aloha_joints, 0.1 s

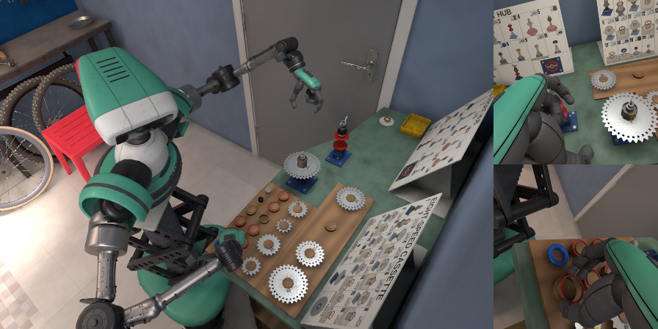R joints 56 73 -48 121 115 -79 -67, 361 -193 39, 0 2 -100, -32 95 2, 36, tips 15 21 124, 24 72 126, 6 73 125, -10 41 57, -21 41 52. L joints 78 62 -35 92 96 -84 18, 548 280 248, -11 -41 -91, -96 28 -1, 42, tips 15 -8 117, 15 -86 118, 6 -44 74, -9 -40 66, -21 -39 60. Torso joints 201. Base. Camera 609 -644 995, -21 64 -74, 97 20 -10
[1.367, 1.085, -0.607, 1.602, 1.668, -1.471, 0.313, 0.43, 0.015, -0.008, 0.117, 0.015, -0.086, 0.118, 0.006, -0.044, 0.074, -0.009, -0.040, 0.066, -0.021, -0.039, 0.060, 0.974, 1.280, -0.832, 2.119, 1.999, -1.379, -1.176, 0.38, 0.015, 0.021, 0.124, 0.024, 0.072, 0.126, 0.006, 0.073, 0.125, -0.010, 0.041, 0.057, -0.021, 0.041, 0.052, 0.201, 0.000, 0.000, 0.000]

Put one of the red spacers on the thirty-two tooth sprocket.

[1.367, 1.085, -0.607, 1.602, 1.667, -1.471, 0.313, 0.43, 0.016, -0.008, 0.117, 0.015, -0.086, 0.118, 0.006, -0.044, 0.074, -0.009, -0.040, 0.065, -0.021, -0.039, 0.060, 0.977, 1.278, -0.830, 2.119, 2.001, -1.383, -1.172, 0.22, 0.015, 0.029, 0.123, 0.024, 0.068, 0.125, 0.006, 0.069, 0.124, -0.010, 0.043, 0.056, -0.021, 0.040, 0.052, 0.201, 0.000, 0.000, 0.000]
